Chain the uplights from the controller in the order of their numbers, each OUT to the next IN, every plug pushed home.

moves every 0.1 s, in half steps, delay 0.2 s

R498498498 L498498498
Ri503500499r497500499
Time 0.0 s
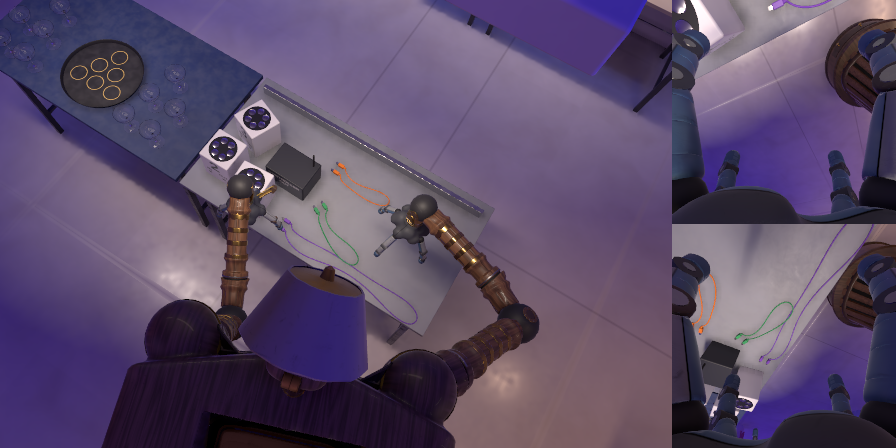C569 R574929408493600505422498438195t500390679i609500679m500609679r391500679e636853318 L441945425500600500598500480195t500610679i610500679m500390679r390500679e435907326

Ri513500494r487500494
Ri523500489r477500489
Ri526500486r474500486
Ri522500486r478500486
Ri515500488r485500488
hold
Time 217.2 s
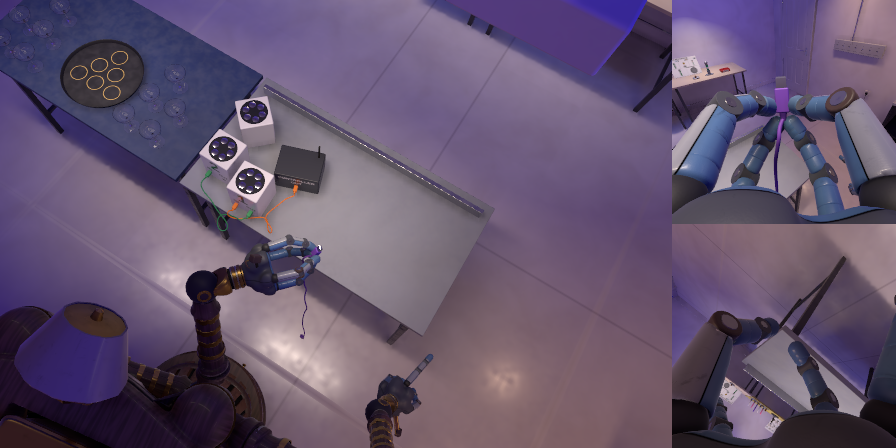C569 R583983286547582532428514568024t500478678i646500658m500522679r354500658e531836211 L497825356595504531524430433013t500520677i520496677m498487674r488500673e419905272

hold
hold
hold
hold
hold
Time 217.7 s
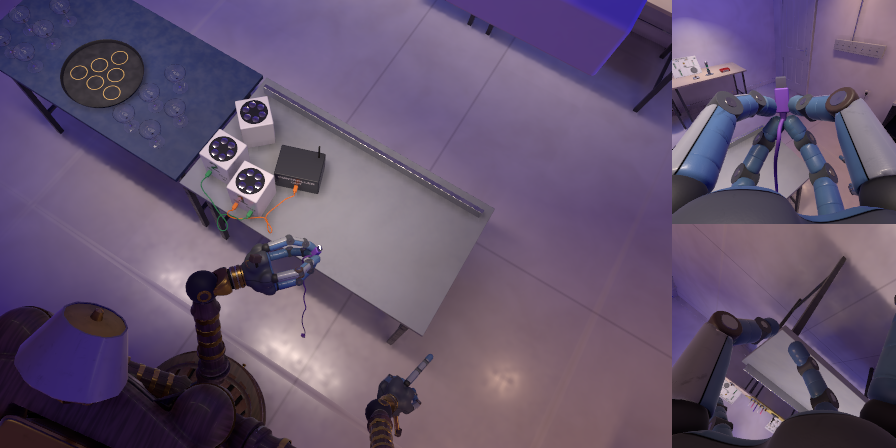C569 R583983286547582532428514568024t500478678i646500658m500522679r354500658e531836211 L497825356595504531524430433013t500520677i520496677m498487674r488500673e419905272

hold
hold
hold
hold
hold
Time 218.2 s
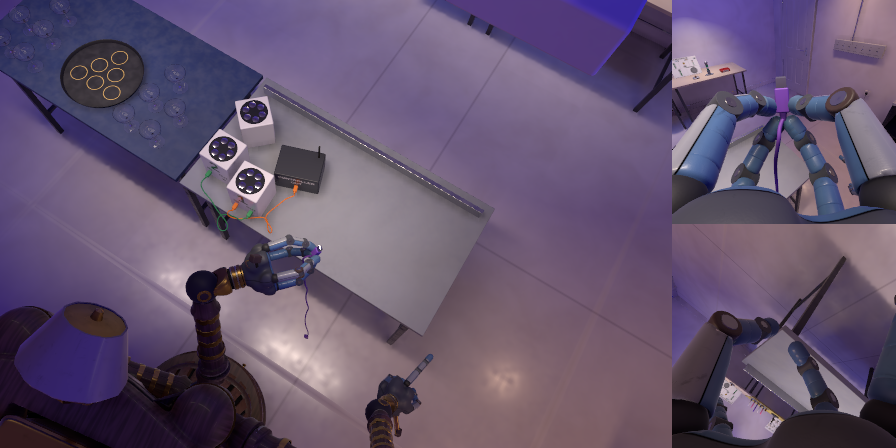C569 R583983286547582532428514568024t500478678i646500658m500522679r354500658e531836211 L497825356595504531524430433013t500520677i520496677m498487674r488500673e419905272

hold
hold
hold
hold
hold
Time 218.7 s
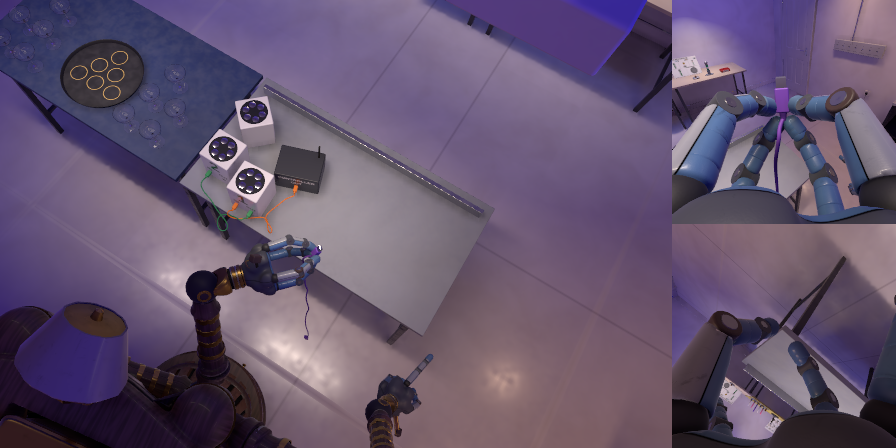C569 R583983286547582532428514568024t500478678i646500658m500522679r354500658e531836211 L497825356595504531524430433013t500520677i520496677m498487674r488500673e419905272

hold
hold
hold
hold
hold
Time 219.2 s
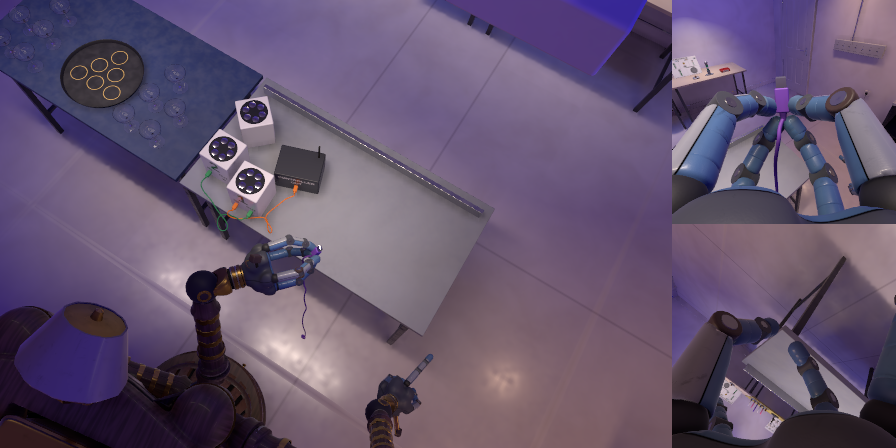C569 R583983286547582532428514568024t500478678i646500658m500522679r354500658e531836211 L497825356595504531524430433013t500520677i520496677m498487674r488500673e419905272

hold
hold
hold
hold
hold
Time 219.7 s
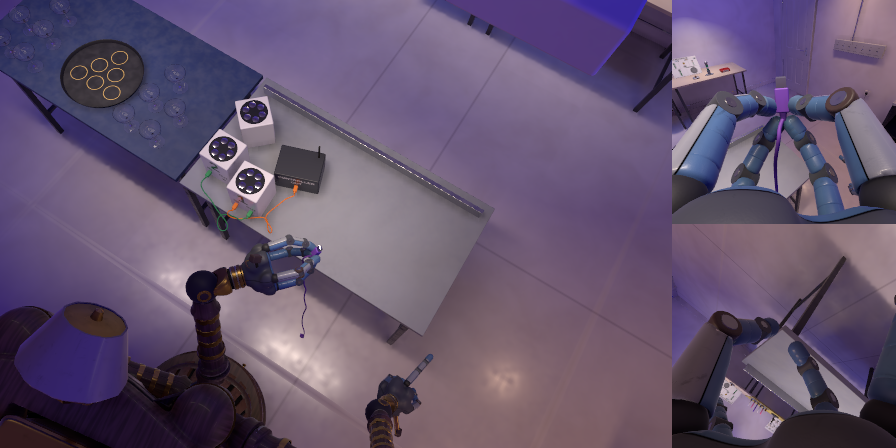C569 R583983286547582532428514568024t500478678i646500658m500522679r354500658e531836211 L497825356595504531524430433013t500520677i520496677m498487674r488500673e419905272

hold
hold
hold
hold
hold
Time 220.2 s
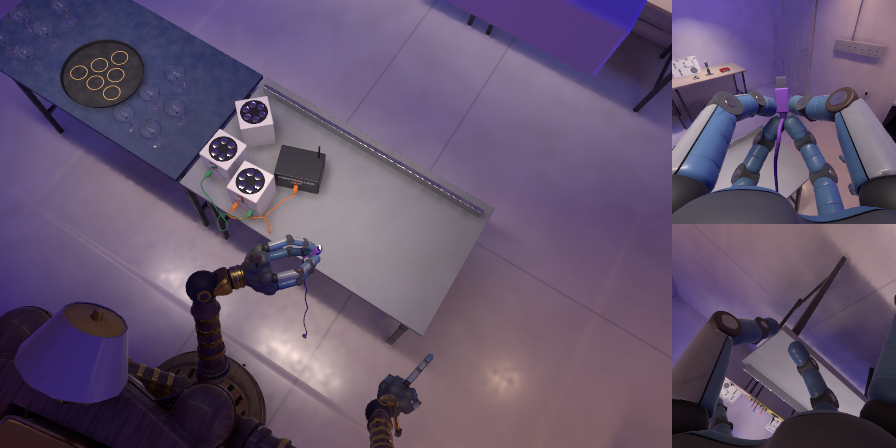C569 R583983286547582532428514568024t500478678i646500658m500522679r354500658e531836211 L497825356595504531524430433013t500520677i520496677m498487674r488500673e419905272

hold
hold
hold
hold
hold
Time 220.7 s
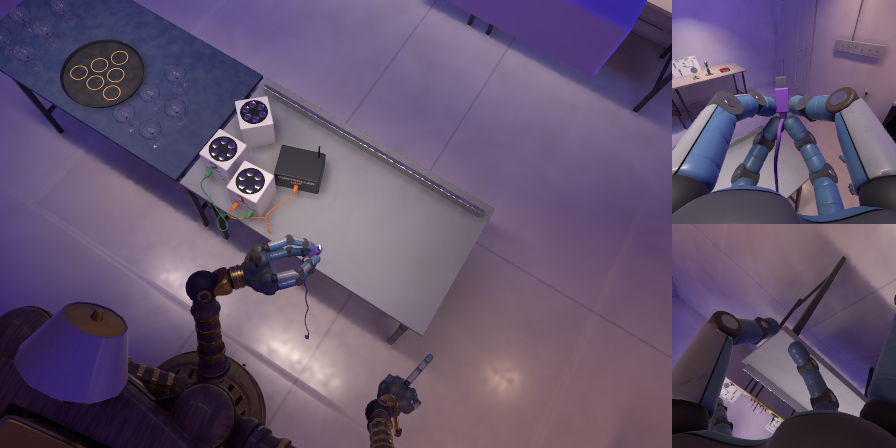C569 R583983286547582532428514568024t500478678i646500658m500522679r354500658e531836211 L497825356595504531524430433013t500520677i520496677m498487674r488500673e419905272

hold
hold
hold
hold
hold
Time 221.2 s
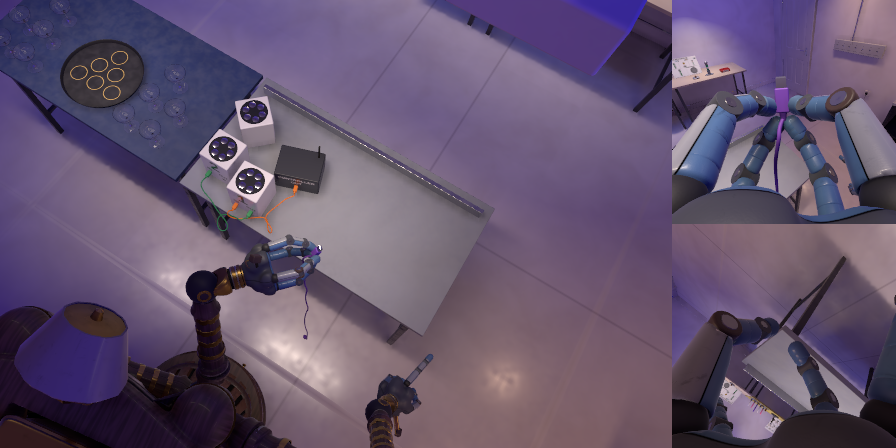C569 R583983286547582532428514568024t500478678i646500658m500522679r354500658e531836211 L497825356595504531524430433013t500520677i520496677m498487674r488500673e419905272

hold
hold
hold
hold
hold
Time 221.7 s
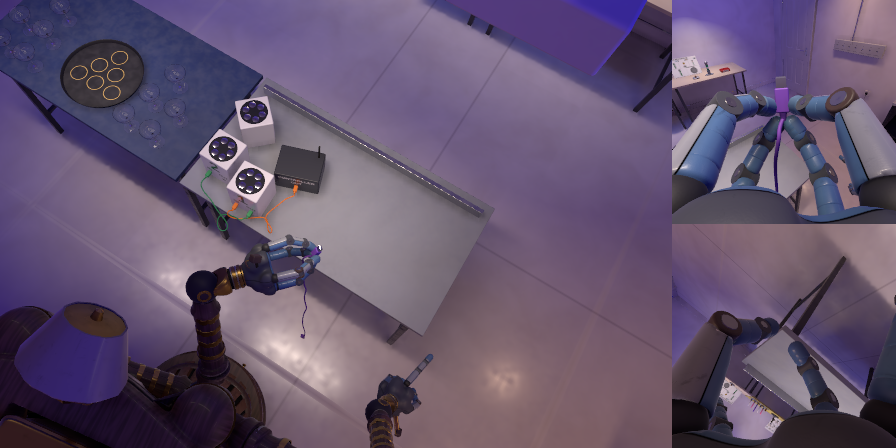C569 R583983286547582532428514568024t500478678i646500658m500522679r354500658e531836211 L497825356595504531524430433013t500520677i520496677m498487674r488500673e419905272

hold
hold
hold
hold
hold
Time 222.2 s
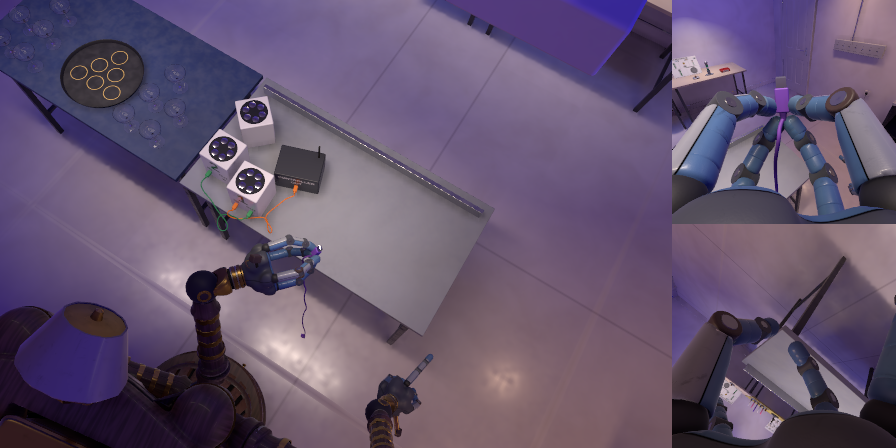C569 R583983286547582532428514568024t500478678i646500658m500522679r354500658e531836211 L497825356595504531524430433013t500520677i520496677m498487674r488500673e419905272

hold
hold
hold
hold
hold
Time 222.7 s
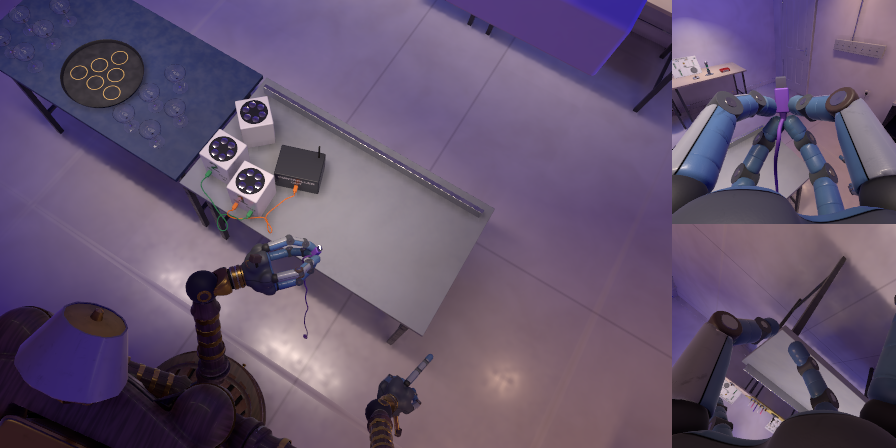C569 R583983286547582532428514568024t500478678i646500658m500522679r354500658e531836211 L497825356595504531524430433013t500520677i520496677m498487674r488500673e419905272

hold
hold
hold
hold
hold
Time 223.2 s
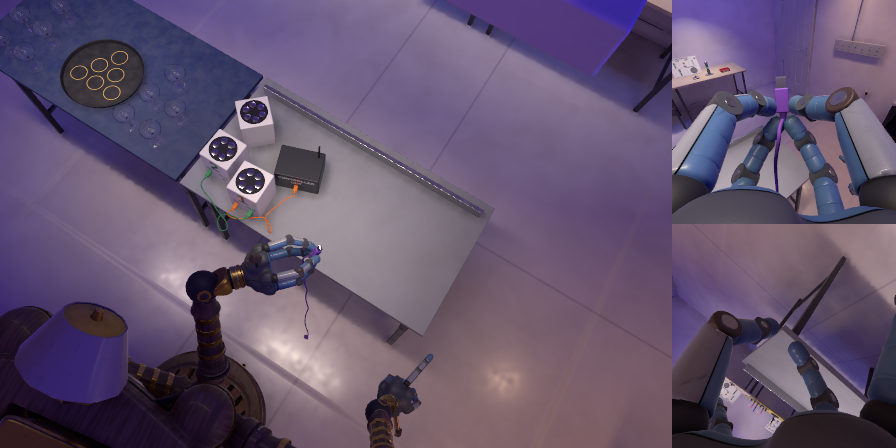C569 R583983286547582532428514568024t500478678i646500658m500522679r354500658e531836211 L497825356595504531524430433013t500520677i520496677m498487674r488500673e419905272

hold
hold
hold
hold
hold
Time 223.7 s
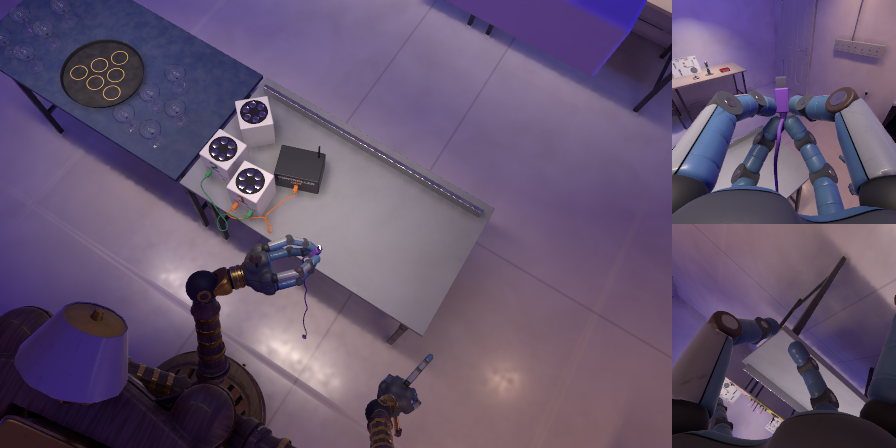C569 R583983286547582532428514568024t500478678i646500658m500522679r354500658e531836211 L497825356595504531524430433013t500520677i520496677m498487674r488500673e419905272

hold
hold
hold
hold
hold
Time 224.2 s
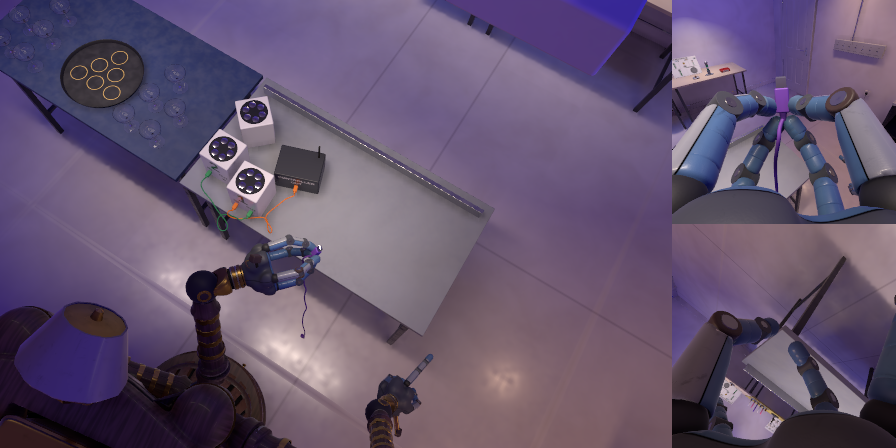C569 R583983286547582532428514568024t500478678i646500658m500522679r354500658e531836211 L497825356595504531524430433013t500520677i520496677m498487674r488500673e419905272

hold
hold
hold
hold
hold
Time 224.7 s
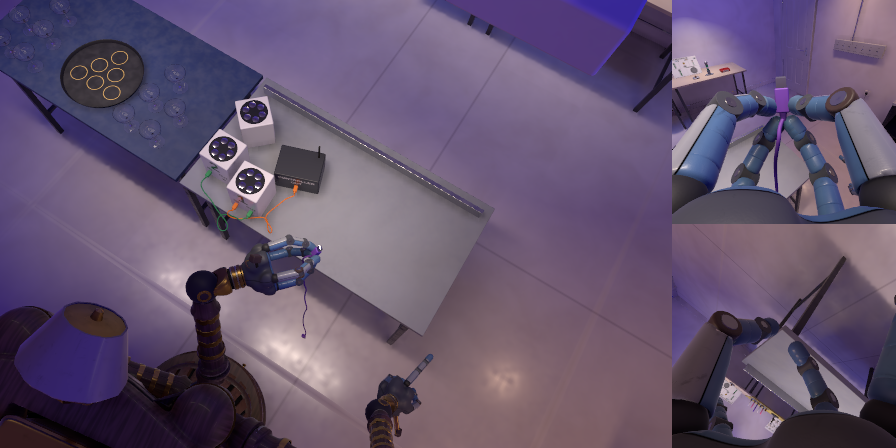C569 R583983286547582532428514568024t500478678i646500658m500522679r354500658e531836211 L497825356595504531524430433013t500520677i520496677m498487674r488500673e419905272

hold
hold
hold
hold
hold
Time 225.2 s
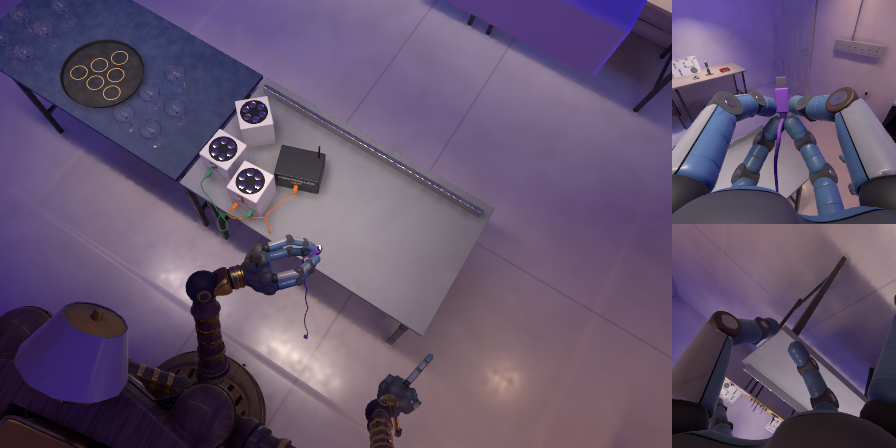C569 R583983286547582532428514568024t500478678i646500658m500522679r354500658e531836211 L497825356595504531524430433013t500520677i520496677m498487674r488500673e419905272

hold
hold
hold
hold
hold
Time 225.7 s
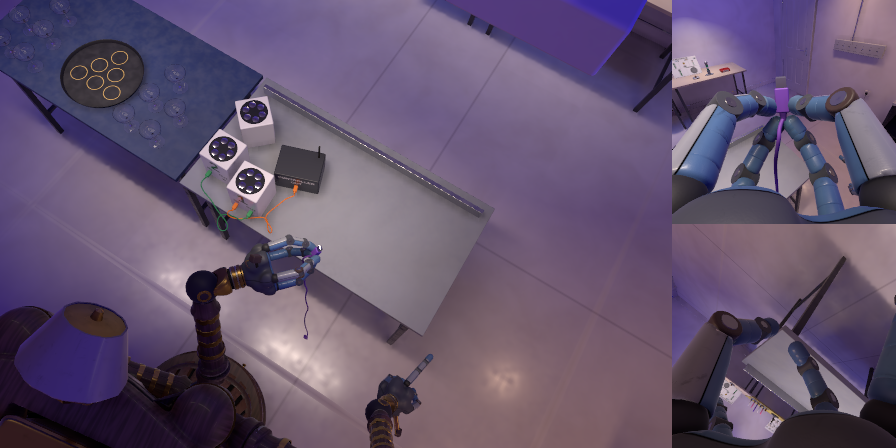C569 R583983286547582532428514568024t500478678i646500658m500522679r354500658e531836211 L497825356595504531524430433013t500520677i520496677m498487674r488500673e419905272

hold
hold
Le500508510
Le500518524
Le500524535
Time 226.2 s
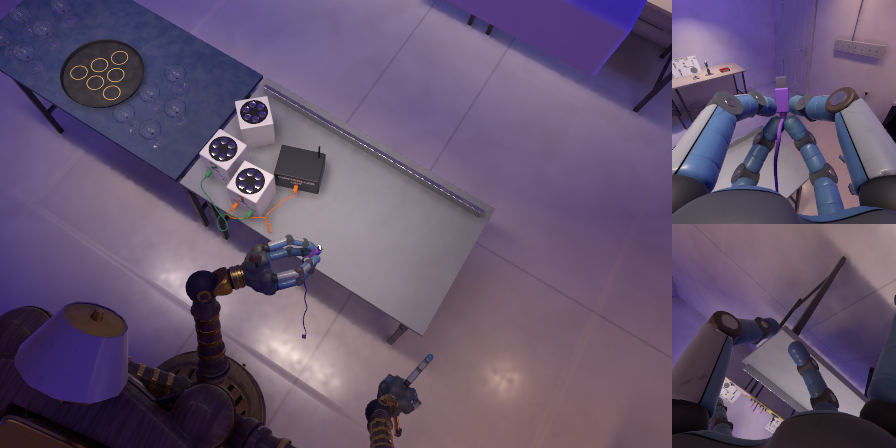C569 R583983286547582532428514568024t500478678i646500658m500522679r354500658e531836211 L497825355595504531524430433013t500520677i520496677m498487674r488500673e419906273

Le500524536
L489508498
L480526499501500496500e481526485
L467546497e469534459
L457562499501498494500e456556465
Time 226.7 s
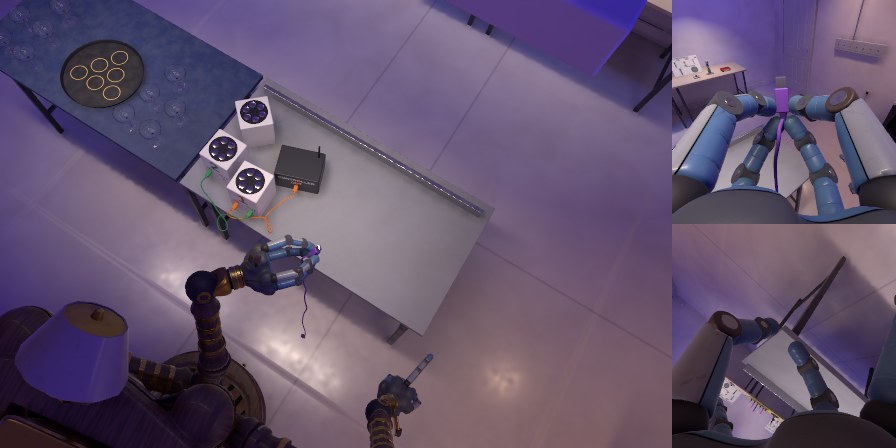C569 R583983286547582532428514568024t500478678i646500658m500522679r354500658e531836211 L495828356595503531524430433013t500520677i520496677m498487674r488500673e417912277

L455570499503498493500e446574479
L454574504503498493500e442566469
L454574506501496494500
L454574502501496494500
L454574502503498493500e418588506
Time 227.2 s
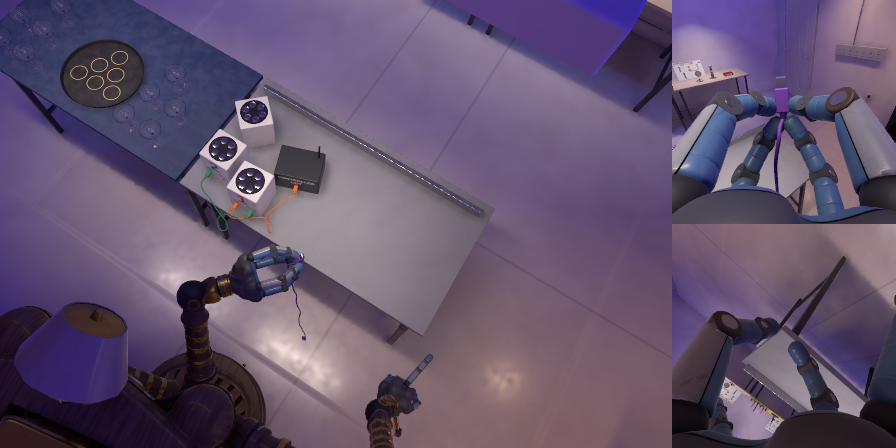C569 R583983286547582532428514568024t500478678i646500658m500522679r354500658e531836212 L484848356594496533521430432013t500520677i520496677m498487674r488500673e403930268

L454574502503498493500e408590518
L454574502501498496500e398588523
L454574502501498494500e387586529
L456570501501498494500e382580534
L462564500501498496500e385568542
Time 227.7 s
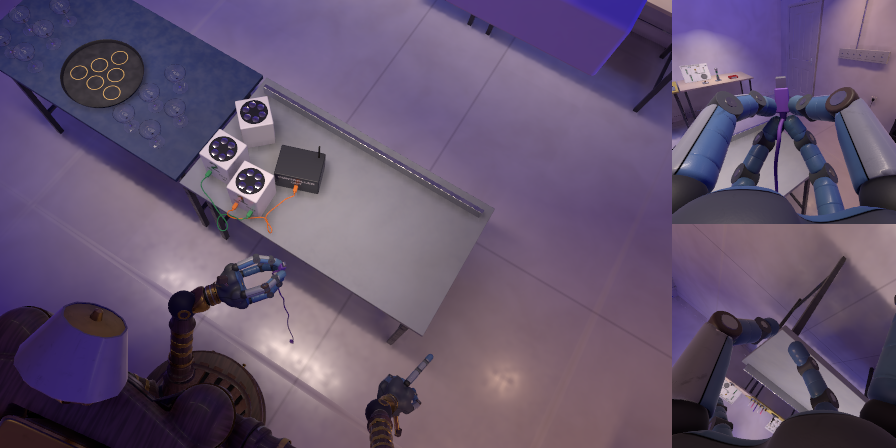C569 R583983286547582532428514568024t500478678i646500658m500522679r354500658e531836212 L471868356593490534518430431013t500520677i520496677m498487674r488500673e375955273

L466556502501498496500
L474542500
L484524499502500498500
L488518498
L488516498
